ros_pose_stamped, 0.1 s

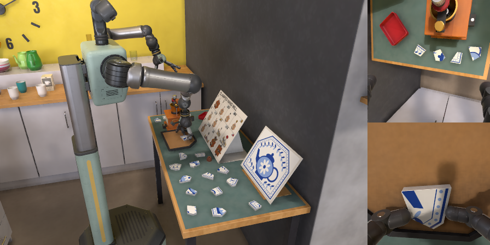R 482 0 21, 4 2 -100, -6 100 2, 38, tips 0 -30 130, 23 92 138, 0 26 131, -23 92 138. L 493 357 325, 28 -21 -94, -93 16 -32, 126, tips 0 76 145, 23 -103 129, 0 -74 147, -23 -103 129. Base. Camera -146 -1482 903, 34 83 -44, 92 -39 -3
right_pose: {position: {x: 0.4819, y: -0.0001, z: 0.0214}, orientation: {x: -0.030, y: 0.999, z: 0.009, w: 0.018}}
right_gripper: {position: 0.0384}
right_thumb: {thumb_x: 0.0000, thumb_y: -0.0298, thumb_z: 0.1301}
right_index: {index_x: 0.0230, index_y: 0.0921, index_z: 0.1379}
right_middle: {middle_x: 0.0000, middle_y: 0.0263, middle_z: 0.1309}
right_ring: {ring_x: -0.0230, ring_y: 0.0924, ring_z: 0.1377}
left_pose: {position: {x: 0.4935, y: 0.3575, z: 0.3245}, orientation: {x: -0.625, y: 0.759, z: -0.175, w: 0.042}}
left_gripper: {position: 0.1261}
left_thumb: {thumb_x: 0.0000, thumb_y: 0.0756, thumb_z: 0.1450}
left_index: {index_x: 0.0230, index_y: -0.1028, index_z: 0.1291}
left_middle: {middle_x: 0.0000, middle_y: -0.0741, middle_z: 0.1465}
left_ring: {ring_x: -0.0230, ring_y: -0.1028, ring_z: 0.1291}
base: {forward: 0.0000, left: 0.0000, turn_left: 0.000}

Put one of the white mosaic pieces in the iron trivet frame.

right_pose: {position: {x: 0.4822, y: -0.0003, z: 0.0217}, orientation: {x: -0.030, y: 0.999, z: 0.009, w: 0.018}}
right_gripper: {position: 0.0401}
right_thumb: {thumb_x: 0.0000, thumb_y: -0.0308, thumb_z: 0.1301}
right_index: {index_x: 0.0230, index_y: 0.0922, index_z: 0.1386}
right_middle: {middle_x: 0.0000, middle_y: 0.0273, middle_z: 0.1308}
right_ring: {ring_x: -0.0230, ring_y: 0.0924, ring_z: 0.1384}
left_pose: {position: {x: 0.4935, y: 0.3574, z: 0.3246}, orientation: {x: -0.625, y: 0.759, z: -0.175, w: 0.043}}
left_thumb: {thumb_x: 0.0000, thumb_y: 0.0758, thumb_z: 0.1449}
left_index: {index_x: 0.0230, index_y: -0.1027, index_z: 0.1292}
left_ring: {ring_x: -0.0230, ring_y: -0.1027, ring_z: 0.1292}
base: {forward: 0.0002, left: -0.0001, turn_left: 0.000}
